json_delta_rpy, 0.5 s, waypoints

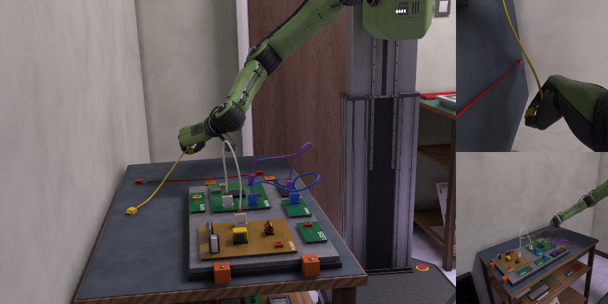R 158 -692 858, -76 -14 -64, 10 -99 9, 7, tips 12 30 125, 15 58 127, 6 45 62, -10 43 56. Base. Camera 1671 -613 1271, -96 3 -27, 4 100 -5

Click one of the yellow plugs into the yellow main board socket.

{"arm": {"position": {"x": -48.4, "y": -7.1, "z": -32.5}, "rotation": {"roll": 4.6, "pitch": 5.2, "yaw": 4.7}, "grip": 0.00, "thumb": {"thumb_x": 4.1, "thumb_y": 17.1, "thumb_z": -4.2}, "index": {"index_x": 3.1, "index_y": -18.0, "index_z": -5.9}, "ring": {"ring_x": 0.0, "ring_y": 0.0, "ring_z": -0.1}}}
